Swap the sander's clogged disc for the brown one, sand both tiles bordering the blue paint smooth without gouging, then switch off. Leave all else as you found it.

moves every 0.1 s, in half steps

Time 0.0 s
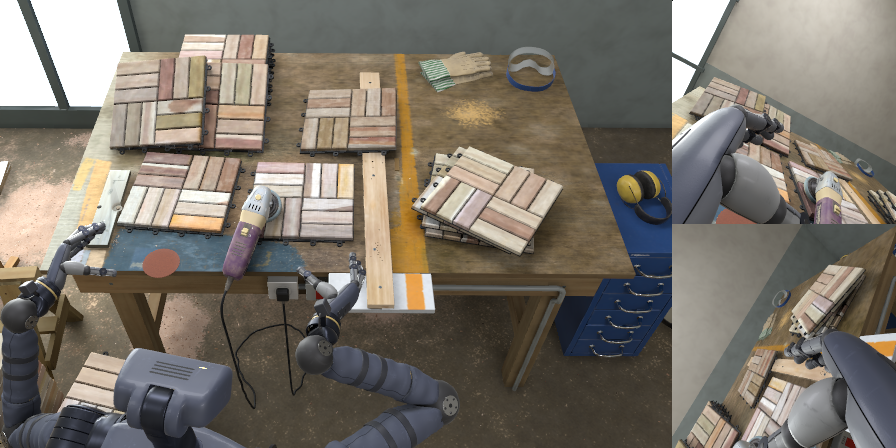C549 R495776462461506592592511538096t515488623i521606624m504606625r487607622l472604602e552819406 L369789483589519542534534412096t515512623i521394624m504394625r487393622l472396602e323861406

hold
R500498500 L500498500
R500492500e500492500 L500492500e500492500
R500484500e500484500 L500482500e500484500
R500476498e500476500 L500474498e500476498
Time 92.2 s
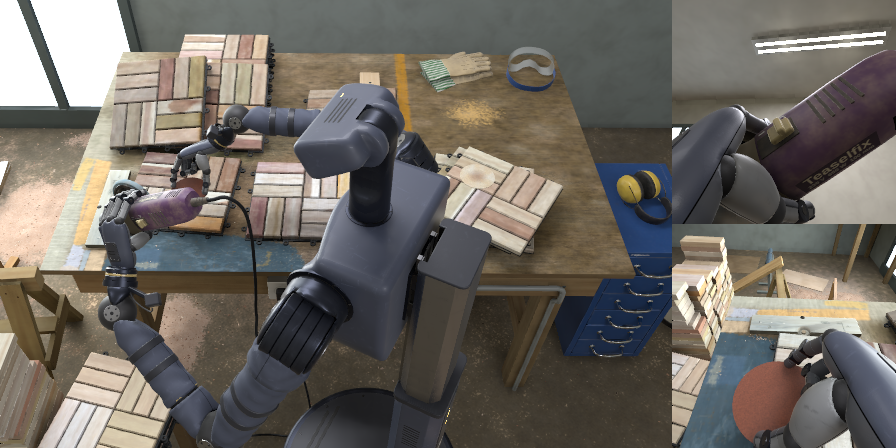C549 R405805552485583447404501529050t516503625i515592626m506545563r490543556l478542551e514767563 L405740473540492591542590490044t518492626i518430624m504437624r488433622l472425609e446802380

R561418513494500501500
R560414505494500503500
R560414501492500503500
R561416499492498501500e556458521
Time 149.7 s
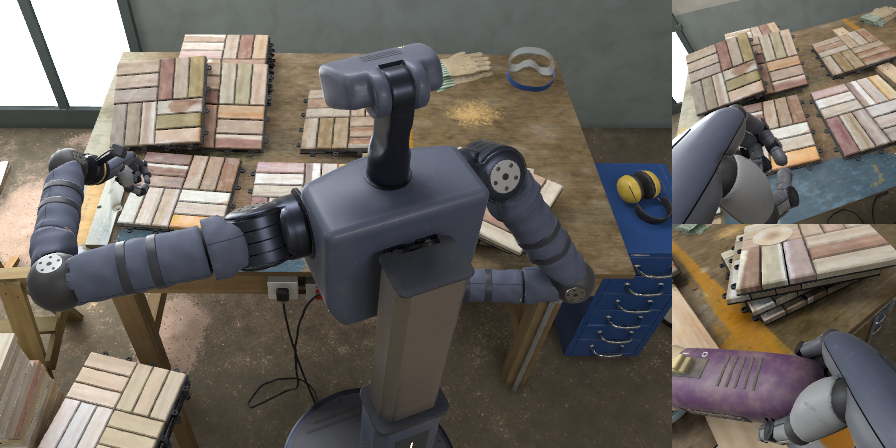C549 R542827502453573549581514557041t513511627i519574625m503560627r488558622l472561609e622777454 L393766508547588501503500400000t518463606i519444608m506456574r490460566l479461560e387717406

R442502515506492501500t503523498e445536510
R429496520504490500500e442536513
R431496522504488500500e442532513
R433496520504488502500e442530513
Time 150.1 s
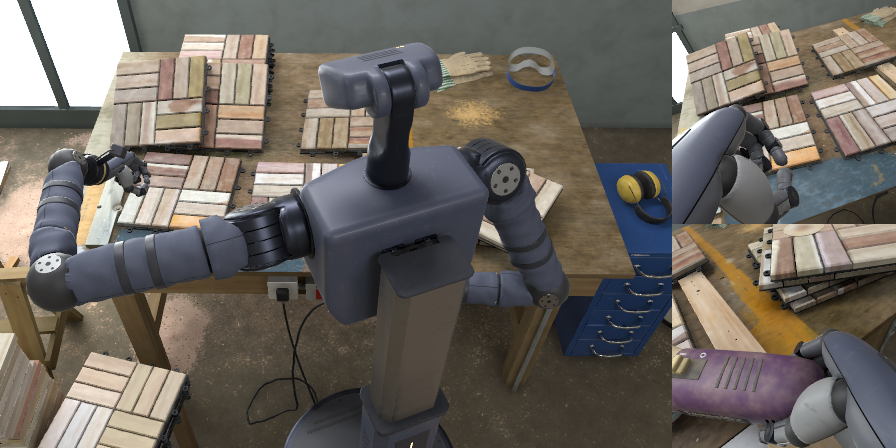C549 R528828506451573547577512563041t513510627i520572625m503559627r488558622l472560609e610785456 L393766508547588501503500400000t518463606i519444608m506456574r490460566l479461560e387717406

R433496520504490502500e440530515
R431494522502490502500e437528519
R429494522502488502500e435524521
R429494522504488500500e435520521
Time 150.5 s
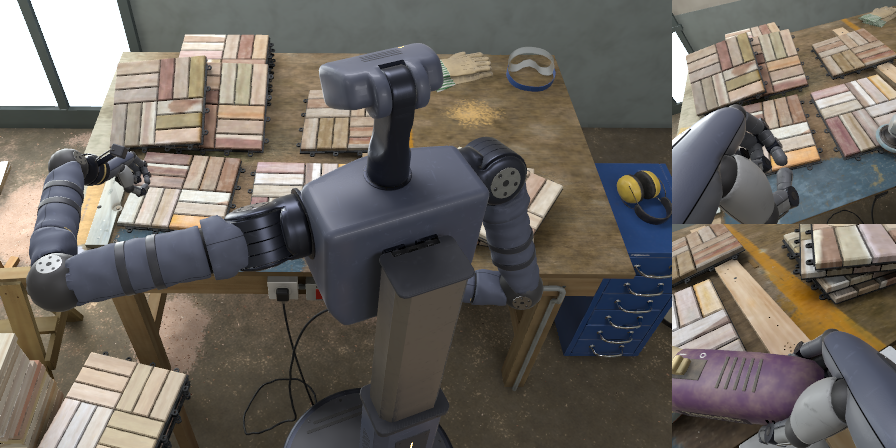C549 R512828511446573542571512570041t513510627i520572625m503559627r488558622l472560609e598791460 L393766508547588501503500400000t518463606i519444608m506456574r490460566l479461560e387717406

R429494522504490502500e435518521
R431494524504490502500e435516523
R431494524504490502500t505525498i500482495l501500500e435514525
R429492526504490502500e432512526
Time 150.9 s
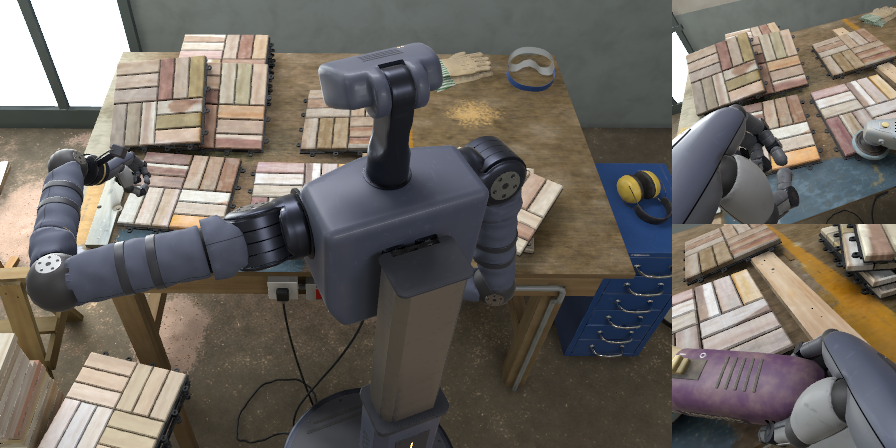C549 R496829516443573538565511575041t513510627i520572625m503559627r488558622l471560609e585795465 L393766508547588501503500400000t518463606i519444608m506456574r490460566l479461560e387717406

R427492526502490502500e432508526
R427492526502490502500
R437492521504490502500
R491492507504500502500
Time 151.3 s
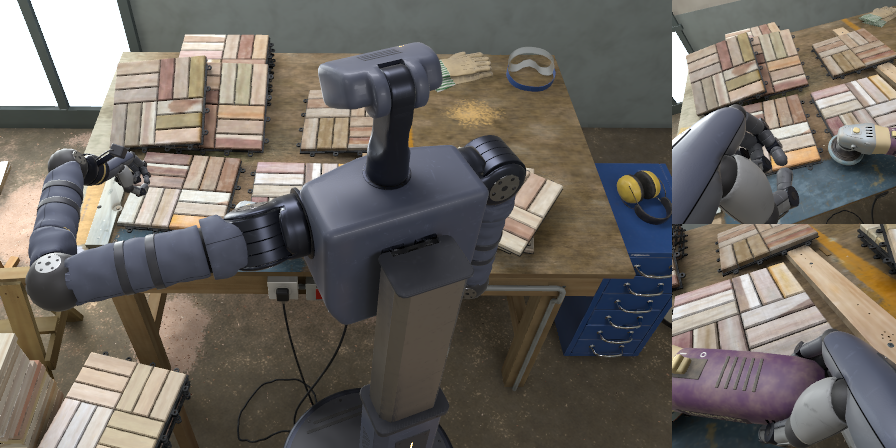C549 R480828521441573533559511580040t513511627i520572625m503559627r488558622l472560609e572796471 L393766508547588501503500400000t518463606i519444608m506456574r490460566l479461560e387717406

R548494489502510504500
R577494481502514504500e547496479
R577494481502516504500e549494480
R574496485504516502500t506524499e545492477
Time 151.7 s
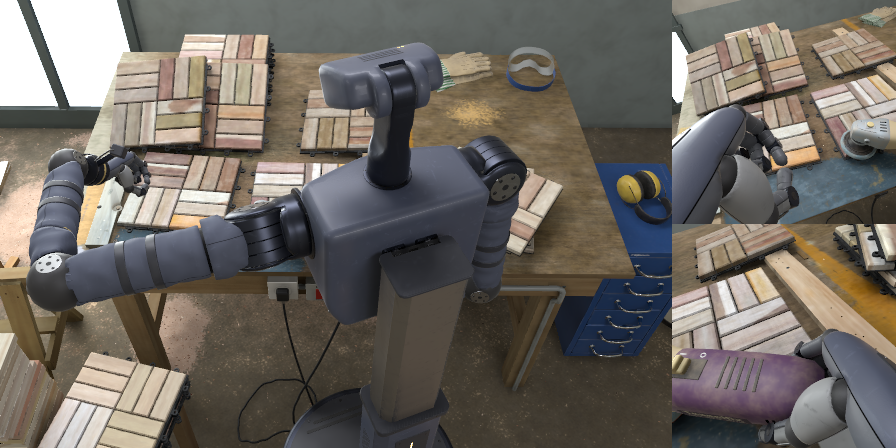C549 R492828518444574538565512575040t513511627i520572625m503559627r488558622l472560609e581796467 L394765508547588501503500400000t518463606i519444608m506456574r490460566l479461560e387717406

R572496484504516502500e545490477
R570494484504516502500
R572494484504516502500
R574494487504516502500
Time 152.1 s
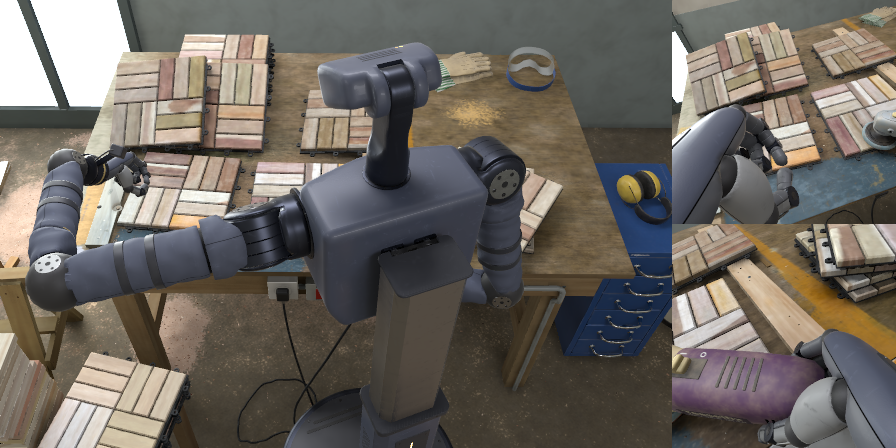C549 R508828515448573544573512567041t513510627i520572625m503559627r488558622l472560609e592793461 L393766508547588501503500400000t518463606i519444608m506456574r490460566l479461560e387717406

R572494486504516502500
R570494486504516502500e540482485
R570494486502516502500e540480489
R570494488502514502500e540478487
